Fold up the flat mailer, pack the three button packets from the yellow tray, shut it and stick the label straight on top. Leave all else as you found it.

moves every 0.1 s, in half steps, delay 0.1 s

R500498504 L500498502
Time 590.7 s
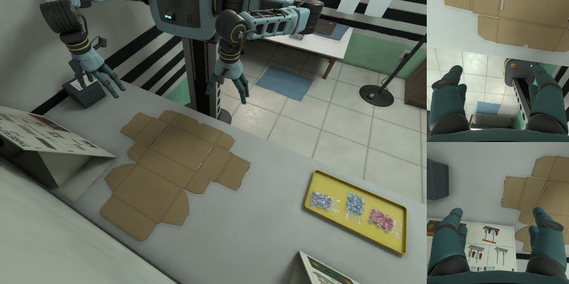C555 R407612391500600500593500464112t519434631i519566631m481566631r481434631e380567462 L513620391500600500407500536112t519566631i519434631m481434631r481566631e575577434

hold
hold
hold
L498498504
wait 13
Rt500501500i500499500m500499500r500501500 Lt500499500i500501500m500501500r500499500
R498498504t500512500i500488500m500488500r500512500 L500496502t500488500i500512500m500512500r500488500
R498494504 L500494502
Rt500511500i500489500m500489500r500511500 Lt500489500i500511500m500511500r500489500
Rt500511499i500490499m500490499r500510499 Lt500489500i500511500m500511500r500489500
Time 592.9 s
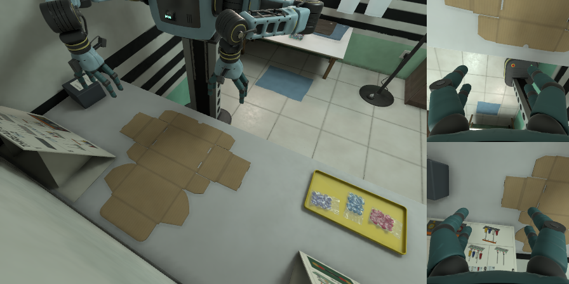C555 R407612391500600500593500464094t519445631i519556632m481556632r481444632e380567462 L513620391500600500407500536095t519555631i519444631m481444631r481556631e575577434

Rt500511497i500490499m500490499r500510499 L498496504t500489497i500511499m500511499r500489499
Rt500511492i500489495m500489495r500511495 Lt500489493i500511495m500511495r500489495
Rt500517483i500488487m500488487r500512487 Lt500485485i500511488m500511488r500489488
Rt500515484i500483483m500483483r500517483 Lt500485483i500517482m500517482r500483482
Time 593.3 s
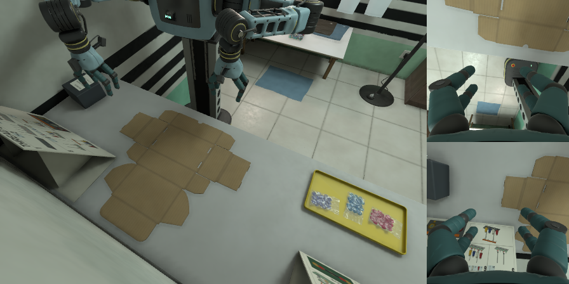C555 R407612391500600500593500464068t519459626i519543629m481543629r481457629e380567462 L513619391500600500407500536069t519541627i519457629m481457629r481543629e575577434

Rt500511488i500486485m500486485r500514485 Lt500488487i500514485m500514485r500486485
Rt500508493i500490489m500490489r500510489 Lt500491491i500511488m500511488r500489488
Rt500502497i500492493m500492493r500508493 L500498504t500497497i500508493m500508493r500492493
R499498506t500502498i500498497m500498497r500502497 L499498506t500498498i500502497m500502497r500498497
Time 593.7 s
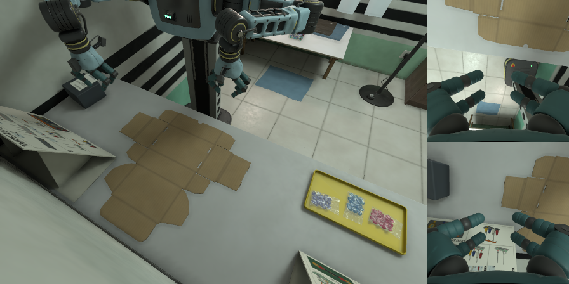C555 R407612391500600500593500464036t519475611i519527612m481527612r481473612e380567462 L513619391500600500407500536037t519525610i519473612m481473612r481527612e575577434

Rt500502499i500498498m500498498r500502498 Lt500498499i500502498m500502498r500497498
Rt500501499 Lt500499499r500499499
Rt500503498i500494497m500494497r500506497 Lt500496498i500506497m500506497r500494497
Rt500502499i500498499m500498499r500502499 Lt500498499i500502499m500502499r500498499
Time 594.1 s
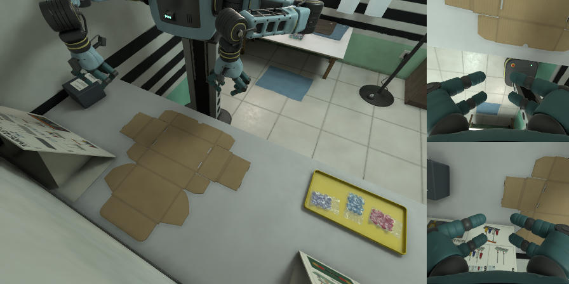C555 R407611391500600500593500464031t519477609i519524609m481524609r481476609e380567462 L513619392500600500407500536031t519523609i519476609m481476609r481523609e575577435

Rt500504498i500495497m500495497r500505497 Lt500500501
Rt500499501i500501501m500501501r500499501 Lt500501501i500499501m500499501r500501501
R498496504 L498494502
R498486504e502488498 L498484502e498486498
R498468504e502472498 L498468502r500501500e498468498
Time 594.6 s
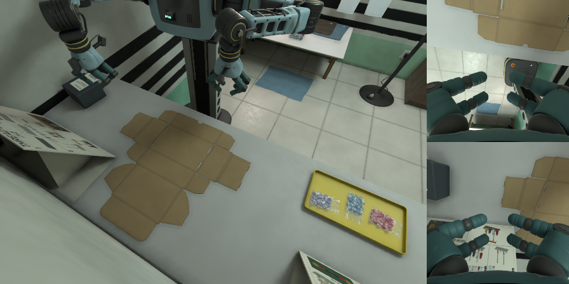C555 R407611391500600500593500464029t519477609i519522609m481522609r481478609e380567462 L513619392500600500407500536029t519523609i519477609m481477609r481522609e575577435

R500450504i500501500m500501500r500499500e502454498 L500450504e498452498
R500434504e504442499 L500434504e498442498
R500428504e506436499 L500428504e496438498
R500434504e504440499 L500434504e497440496
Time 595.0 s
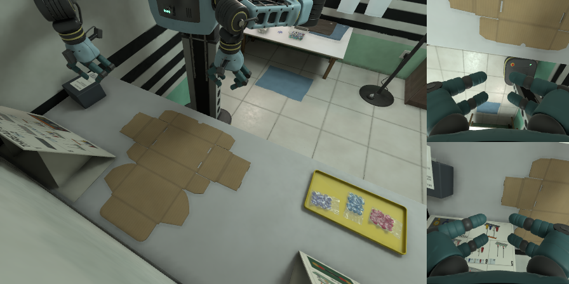C555 R406604391500600500593500464030t519477609i519523609m481523609r481477609e380561463 L513612392500600500407500536030t519523609i519477609m481477609r481523609e575571434

R498438502e504440499 L498436502e496440498
R498438502e504442499 L498438502e496438498
R498440502e504442499 L498438502e498440498
R500442504e502444498 L500440504e498442498
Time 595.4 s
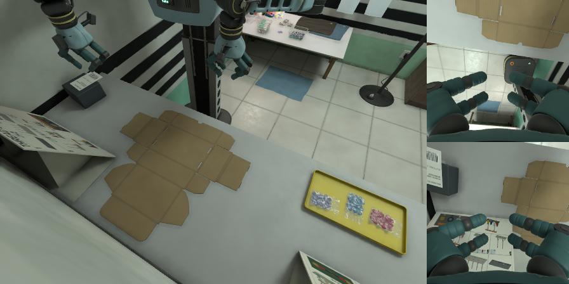C555 R406594391500600500593500464030t519477609i519523609m481523609r481477609e380552463 L512602391500600500407500536030t519523609i519477609m481477609r481523609e575562434

R500440504e502442498 L500438504e498440498
R500440504e502442498 L500440504e498438498
R500448504e500444498 L500448504e498440498
R498462504e500456498 L500462504e498452498
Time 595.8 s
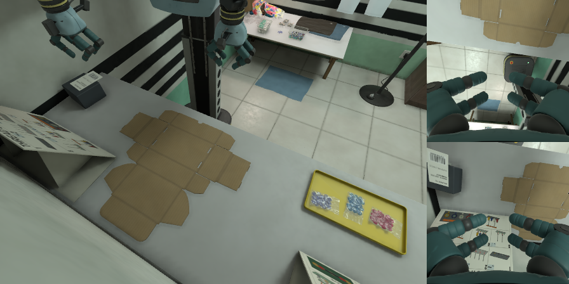C555 R407584391500600500593500464030t519477609i519523609m481523609r481477609e380540462 L513592392500600500407500536030t519523609i519477609m481477609r481523609e575550434

hold
hold
hold
L498496502
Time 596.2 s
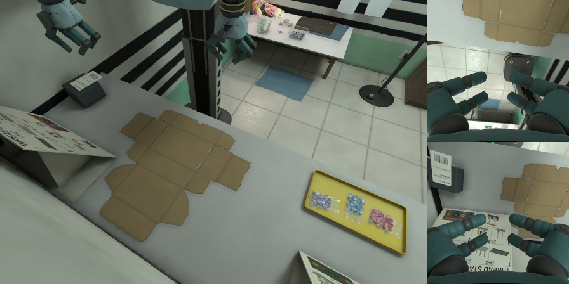C555 R406582391500600500593500464030t519477609i519523609m481523609r481477609e380537463 L513589392500600500407500536030t519523609i519477609m481477609r481523609e575547435

hold
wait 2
B500501500
B502506499
B504514497
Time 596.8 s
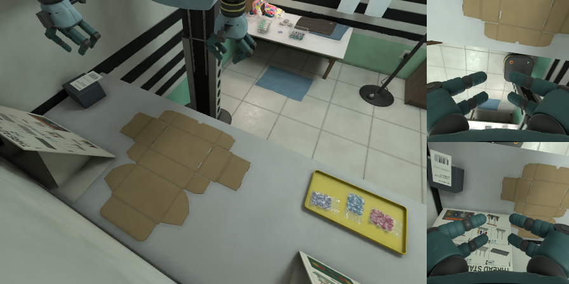C555 R406581391500600500593500464030t519477609i519523609m481523609r481477609e380537463 L513589392500600500407500536030t519523609i519477609m481477609r481523609e575547434

B506523496
B507531495
B509538493
B511544492
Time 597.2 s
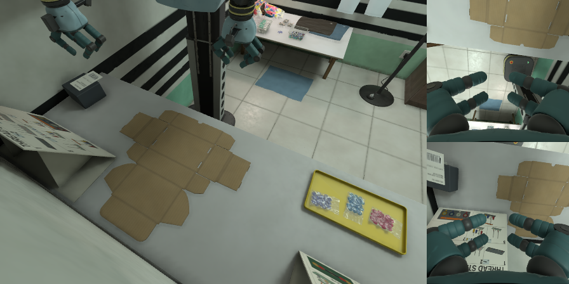C555 R413581386500600500593500463030t519477609i519523609m481523609r481477609e387537458 L519589385500600500407500537030t519523609i519477609m481477609r481523609e581547428

R504498502 B513549491
B514554490
B515559489
B516562489
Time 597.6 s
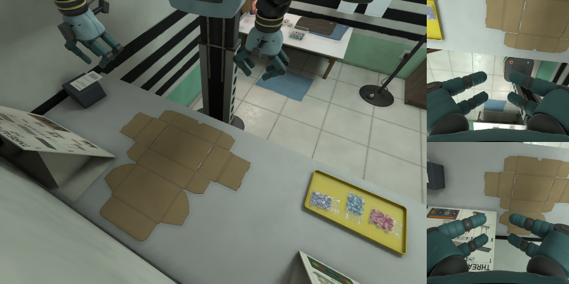C555 R430581373500600500592500460030t519477609i519523609m481523609r481477609e407537446 L535589369500600500408500540030t519523609i519477609m481477609r481523609e600547409

B517563489
B517564488
B517564488
B516563489
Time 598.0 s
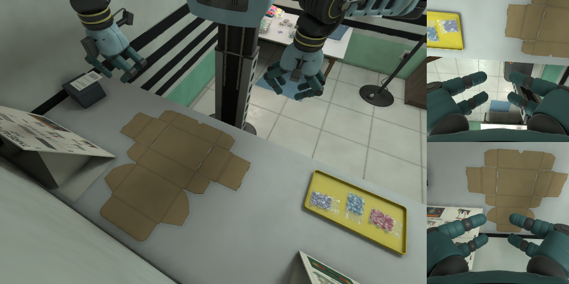C555 R448581358500600500590500457030t519477609i519523609m481523609r481477609e427537432 L553589350500600500410500543030t519523609i519477609m481477609r481523609e619547388

B515561489
B515557489
B514553490
B512548492
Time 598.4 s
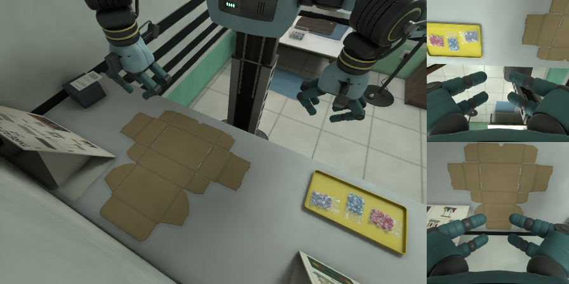C555 R463581344500600500589500454030t519477609i519523609m481523609r481477609e444537419 L569589333500600500411500546030t519523609i519477609m481477609r481523609e635547369

B510542493
B509535494
B507528495
B505520496
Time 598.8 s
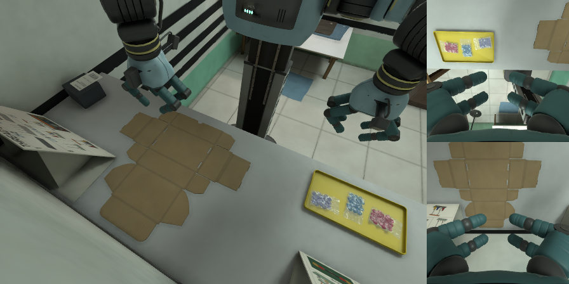C555 R472581336500600500588500453030t519477609i519523609m481523609r481477609e453537412 L578589323500600501412500547030t519523609i519477609m481477609r481523609e643546359

B503512497
hold
hold
hold
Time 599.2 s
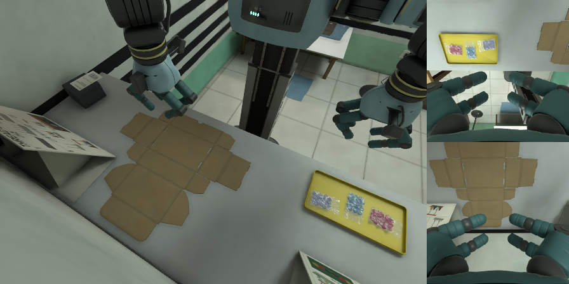C555 R475581334500600500588500452030t519477609i519523609m481523609r481477609e457537409 L580589320500600501412500548030t519523609i519477609m481477609r481523609e647546354

hold
hold
hold
E488509
